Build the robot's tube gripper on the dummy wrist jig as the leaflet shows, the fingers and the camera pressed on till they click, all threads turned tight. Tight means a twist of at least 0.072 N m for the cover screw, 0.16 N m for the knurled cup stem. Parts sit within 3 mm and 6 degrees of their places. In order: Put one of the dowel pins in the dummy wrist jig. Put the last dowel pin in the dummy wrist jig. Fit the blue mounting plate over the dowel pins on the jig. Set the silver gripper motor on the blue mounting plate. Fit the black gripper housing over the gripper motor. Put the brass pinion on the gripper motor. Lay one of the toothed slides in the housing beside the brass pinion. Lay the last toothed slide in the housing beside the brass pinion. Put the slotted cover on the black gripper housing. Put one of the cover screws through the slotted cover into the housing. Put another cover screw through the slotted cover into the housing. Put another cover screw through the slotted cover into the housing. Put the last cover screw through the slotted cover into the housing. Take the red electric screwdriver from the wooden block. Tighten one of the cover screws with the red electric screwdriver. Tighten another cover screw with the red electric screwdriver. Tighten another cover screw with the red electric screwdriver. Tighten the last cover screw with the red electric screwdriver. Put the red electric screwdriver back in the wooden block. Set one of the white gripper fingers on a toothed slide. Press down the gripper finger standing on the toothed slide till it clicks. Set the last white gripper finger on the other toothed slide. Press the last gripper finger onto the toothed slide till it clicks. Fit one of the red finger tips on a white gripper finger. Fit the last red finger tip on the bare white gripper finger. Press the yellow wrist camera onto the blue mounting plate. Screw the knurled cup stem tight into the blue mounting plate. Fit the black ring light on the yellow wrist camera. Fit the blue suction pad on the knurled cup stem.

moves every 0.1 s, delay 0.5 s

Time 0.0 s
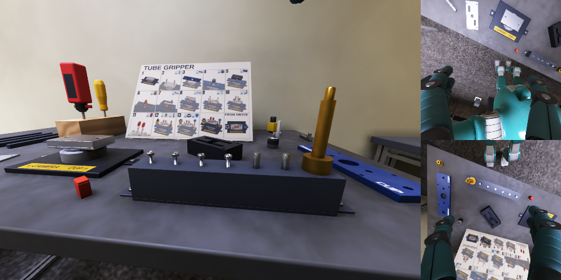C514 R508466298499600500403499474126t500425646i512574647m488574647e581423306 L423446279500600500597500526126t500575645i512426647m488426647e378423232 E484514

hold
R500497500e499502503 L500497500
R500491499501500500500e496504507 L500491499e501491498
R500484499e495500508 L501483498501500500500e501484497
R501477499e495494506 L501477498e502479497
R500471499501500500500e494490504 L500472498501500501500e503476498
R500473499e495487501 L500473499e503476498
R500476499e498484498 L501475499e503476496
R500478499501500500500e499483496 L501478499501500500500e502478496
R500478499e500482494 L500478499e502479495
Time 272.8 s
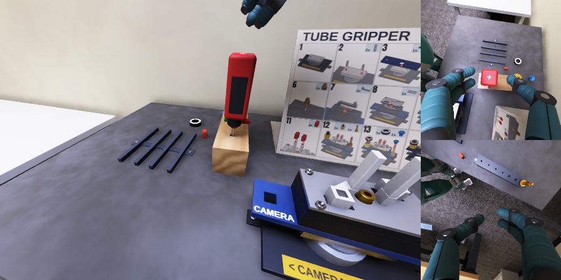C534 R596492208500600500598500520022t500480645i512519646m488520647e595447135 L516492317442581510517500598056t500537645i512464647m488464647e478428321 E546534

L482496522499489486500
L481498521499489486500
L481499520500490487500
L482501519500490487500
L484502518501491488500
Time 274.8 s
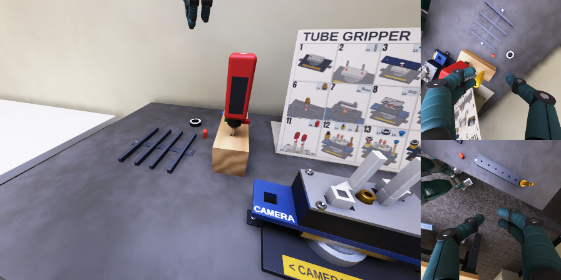C534 R596492208500600500598500520022t500480645i512519646m488520647e595447134 L493491345502600492472508596049t500534645i512467647m488468647e420432327 E546534

L506556497500502499500t500505503i500497502m500497502e516514509
L504551498500501499500t500505502e513511507
L502542500
L501532500
L500524500m500499500
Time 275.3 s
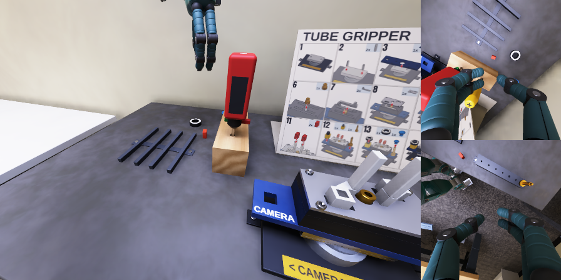C534 R596492208500600500598500520022t500480645i512519646m488520647e595447134 L496514344501600492476508597022t500519643i512480645m488481645e424437330 E546534

L500515500
hold
hold
hold
L494501508
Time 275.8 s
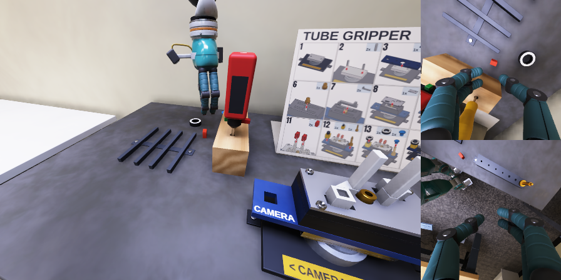C534 R596491208500600500598500520022t500480645i512519646m488520647e595447134 L498538343502600492478508597028t500523645i512478647m488478647e431444334 E546534

L487502516500501500500
L482503522
L483504522500502500500
L498511503
L514519483500501500500
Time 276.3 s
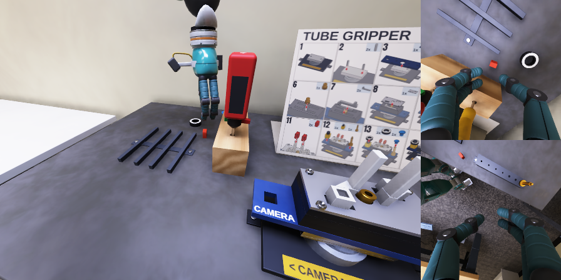C534 R596491208500600500598500520022t500480645i512519646m488520647e595447134 L498540343502600492478508597028t500523645i512478647m488478647e432445335 E546534

L519523478500501501500
L515524482
L508522491
L502518497e509506502
L500509500e505502501
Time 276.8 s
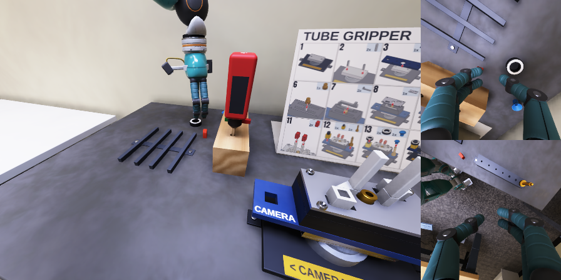C534 R596491208500600500598500520022t500480645i512519646m488520647e595447134 L493544349502600492480508598028t500523645i512477647m488478647e429447335 E546534

Le501500500
L500500500
hold
hold
hold
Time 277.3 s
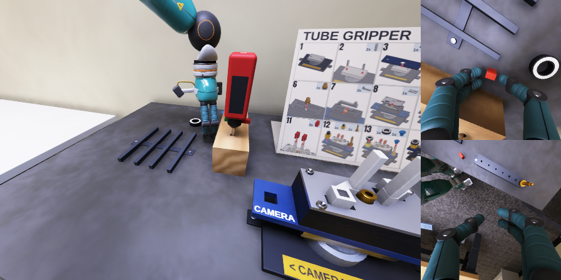C534 R596491208500600500598500520022t500480645i512519646m488520647e595447134 L498556343501600492481508598028t500523645i512477647m488478647e438452337 E546534

Lt500496500i500506500m500506500
hold
Lt500496501
Lt500496501i500506500m500506500
Lt500495500i500506500m500506500
Lt500494500i500506500m500506500
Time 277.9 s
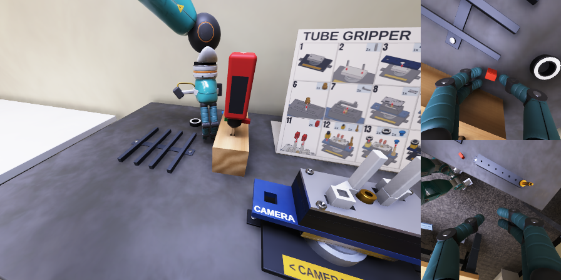C534 R596492208500600500598500520022t500480645i512519646m488520647e595447134 L498556343501600492481508598028t500523645i512477647m488478647e438452337 E546534

Lt500494500i500506500m500506500
Lt500499499i500501499m500506499
Lt500500499m500506500
Lt500495498i500505498m500501499
Lt500491498i500508498m500502499
